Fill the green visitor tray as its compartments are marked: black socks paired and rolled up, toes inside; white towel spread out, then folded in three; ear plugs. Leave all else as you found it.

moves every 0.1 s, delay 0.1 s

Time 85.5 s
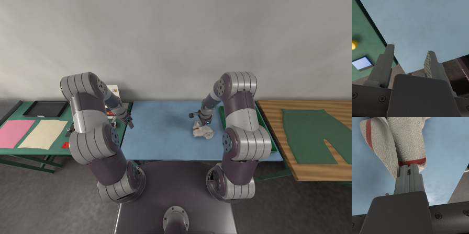C556 R545674358501600503535502406003e548557322 L420672355501600500583499444050e435557318 E500556

R462464501498491501500 L488500498500501501500
R462463502501492502500 L489499498500502501500
R463462504504492503500 L491499498500503500500
R464461505507492504500 L494499498500504500500
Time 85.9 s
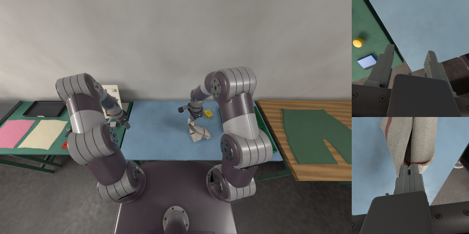C556 R528658360500600503546503411003e540549313 L415672354500600500582500442050e432558318 E500556

R464460507509492505500 L495499498500504500500
R465460508510493505500 L496499498500504500500
R465460508510493505500 L497499498500504501500
R465459509510492505500 L498499499500504501500
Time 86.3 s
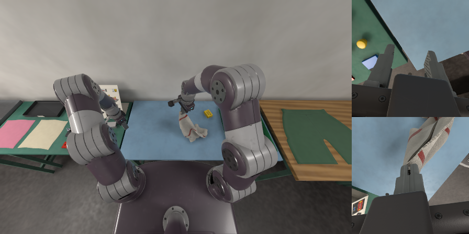C556 R512641363492598517555518418003e536541304 L413672354501600500578499437050e430558318 E500556

R466459509510492505500 L499499499501504500500
R466459509510493505500 L500498499501504500500
R466459509510493505500 L500498499500504500500
R467459509510493505500 L501499499500504500500
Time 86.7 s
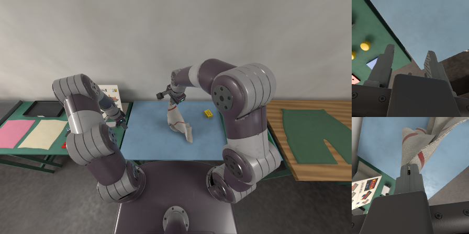C556 R496623368484594530562533429003e535537296 L412672354500600500574500432050e430558317 E500556

R466459509511493505500 L502500499500504500500
R466459509511493505500 L502499499500504500500
R466458508510492505500 L502499500500504500500
R466458508510492505500 L502499500500504500500
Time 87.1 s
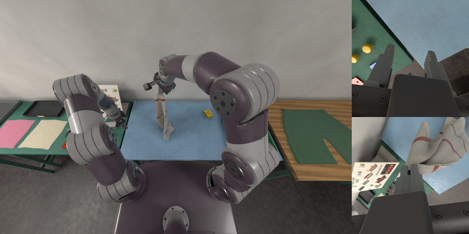C556 R481605372474587542566548442003e533535292 L412672354500600500569500428050e430558317 E500556

R468460508510493505500 L503500500500504500500
R479470507509493504500 L504500501500505500500
R493482505507492501500 L506500502500506500500
R514500502503492495500 L514502505500508501500
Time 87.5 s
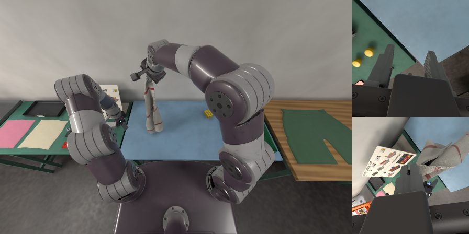C556 R469590376464580549569558457003e531535291 L413673355501600500564499423050e431559318 E500556

R532515500499493490500 L521505509500510501500
R543524500497493488500 L525507512501510500500
R546528499497493487500 L525507513501510499500
R546529498497493487500 L525507513500511500500
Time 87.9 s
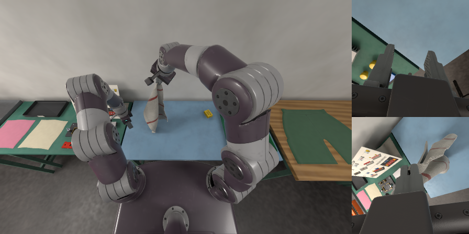C556 R483598376471585544581546465003e534534292 L422676359500600500552500414050e435560321 E500556

R546529498496493487500 L526507512500511500500
R547531498496493487500 L528507511501510500500
R546531498496493487500 L528506511501510500500
R545532498495493489500 L530506511500510499500
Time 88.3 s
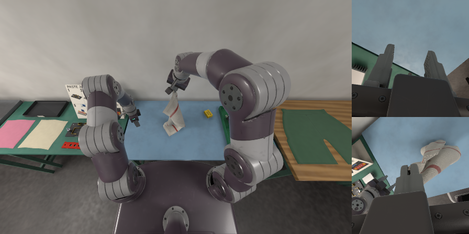C556 R503611376483591537592529473003e538535293 L433679365500600500537500407050e442564326 E500556

R543533498494493492500 L532505511500510499500
R542534499493493494500 L534506510501509500500
R542534499493492494500 L535505510501508500500
R541534498493492494500 L535505509500508500500
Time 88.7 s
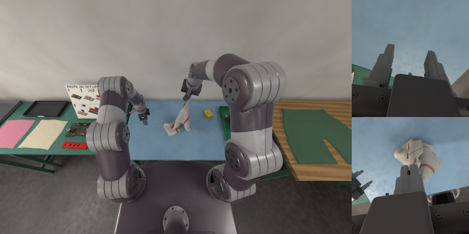C556 R521626376489596527597516482003e541537299 L448682370500600500523500403050e450567330 E500556

R540534498493493494500 L535505510500509499500
R539534499493493494500 L535506510500509499500
R540534499493493494500 L535506510501509499500
R540534499493492494500 L535505509501509500500
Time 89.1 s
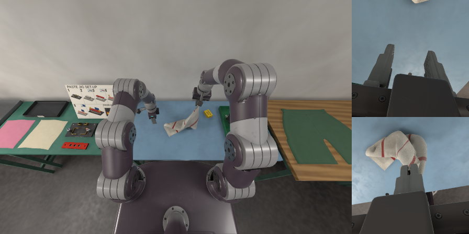C556 R539642376495599515599507492003e546543309 L463685375500600500510500400050e460572332 E500556

R538532498494493494500 L533505509500508500500
R523519498496496496500 L520503505500505499500
R507506498
hold
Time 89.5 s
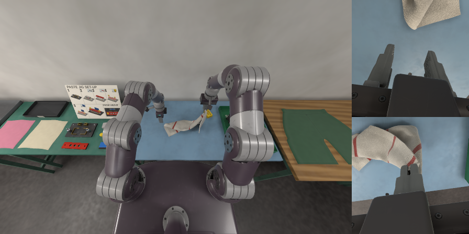C556 R551653376499600506600501500003e550551317 L474687378500600500500500400050e467576334 E500556

R498498499
hold
hold
R501499500 L501499500
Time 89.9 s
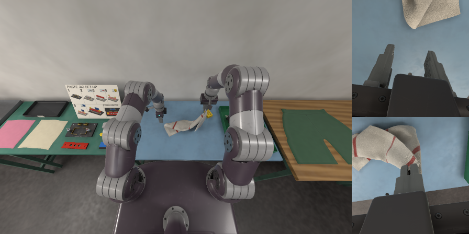C556 R551653376500600507600500500003e551551318 L474687378500600500500500400050e467576334 E500556

L500499500
R500499499
R500499499500499499500
hold
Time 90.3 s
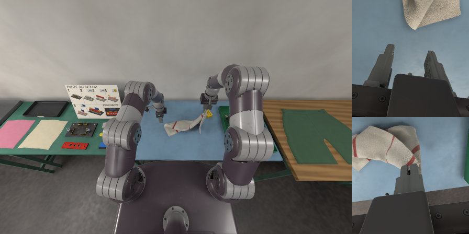C556 R552653376500600507600500500003e551551318 L474687379500600500500500400050e467576334 E500556

hold
hold
hold
L500499499
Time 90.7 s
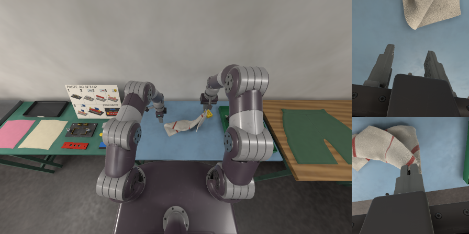C556 R552653376501600507600499500003e551551318 L474687379500600500500500400050e467576334 E500556

hold
hold
hold
hold
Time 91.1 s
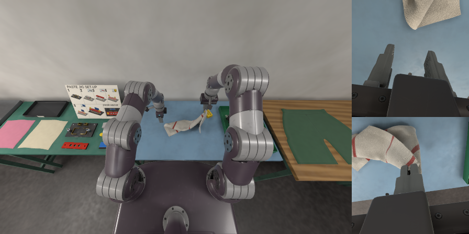C556 R552653376501600507600499500003e551551318 L474687379500600500500500400050e467576334 E500556

hold
hold
hold
hold
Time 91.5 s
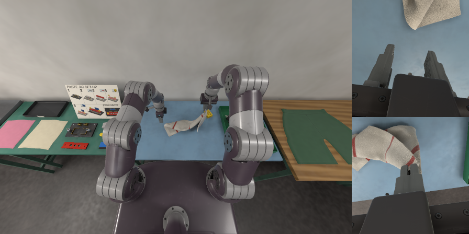C556 R552653376501600507600499500003e551551318 L474687379500600500500500400050e467576334 E500556

hold
hold
hold
hold
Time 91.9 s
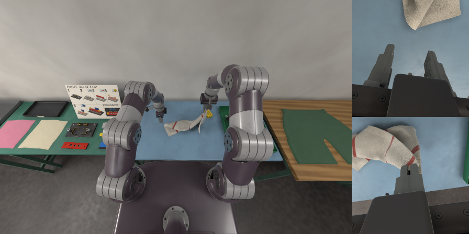C556 R552653376501600507600499500003e551551318 L474687379500600500500500400050e467576334 E500556

hold
hold
L509509489501493500497
L517519480502486501500
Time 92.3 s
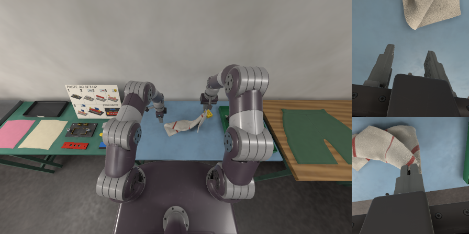C556 R552653376501600507600499500003e551551318 L475688378500600500502500400050e467576334 E500556

L520522476503485501497
L520522476503485500494
L520522476502484500500
L519522477502485500500
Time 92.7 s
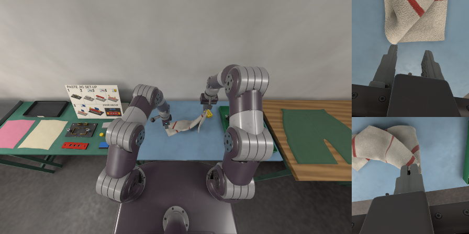C556 R552653376501600507600499500003e550551318 L484698368499600504525504403041e474579333 E500556

L518521479502486500500
L515521481502487500500
L509519487501491500500
L504517493501497500497
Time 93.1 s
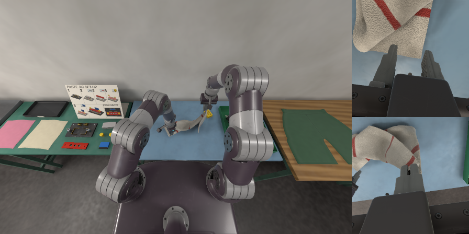C556 R552653376501600507600499500003e550551318 L491707361497600506543507410041e482586331 E500556

L501517497
L500515499500500500491
L499508501
L498502502500500500490
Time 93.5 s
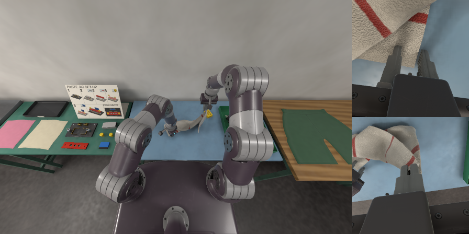C556 R552653377501600507600499500003e551551318 L492715359496600506545507411028e484593331 E500556

L498502503
L497503502500500499490
L497503502
L496503502500500500493
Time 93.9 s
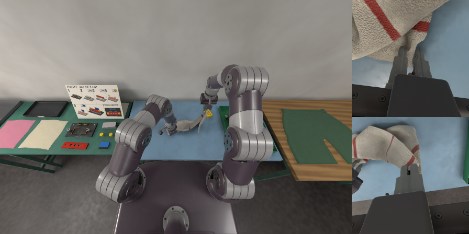C556 R552653377500600507600499500003e550551319 L491715361497600507546507411014e483593332 E500556

L496503502499500500493
L496504501
hold
hold
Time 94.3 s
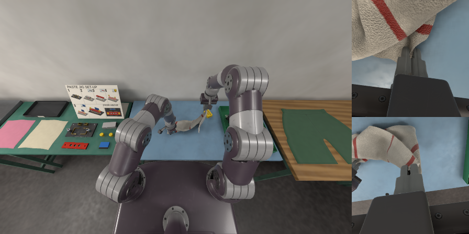C556 R552653377500600507600500500003e550551319 L491714363497600506546507411005e482593333 E500556

hold
hold
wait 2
R499499498 L498500498
R500499492499501500500 L496482491499501500500
